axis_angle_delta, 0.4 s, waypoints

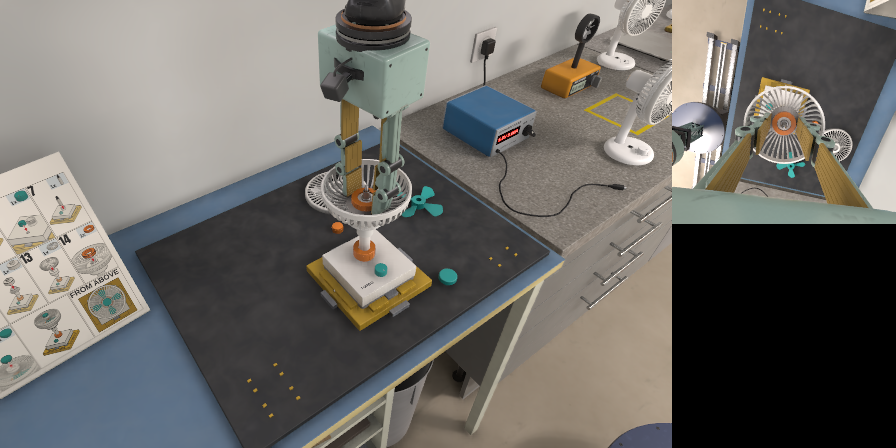R 493 -681 217, 0 0 -100, 13 -99 0, 52. Camera 850 -235 689, -40 -60 -69, -82 57 -2

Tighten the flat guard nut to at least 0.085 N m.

position: 0.0 0.0 0.0; rotation: 0.00 0.00 1.00 38.8
